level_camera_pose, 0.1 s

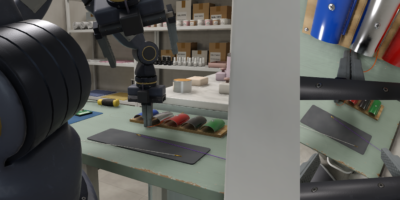R -14 29 565, 19 77 60, 98 -21 -4, 110. L -9 266 899, 2 100 4, 95 -1 -30, 1. Base. Camera 279, 0 21 98, 100 1 0
R496507391519577560598479496110 L498567475502600504595499470001 B500500500

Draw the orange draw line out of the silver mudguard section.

R496507391519577561598479496110 L499567470500600500599500487000
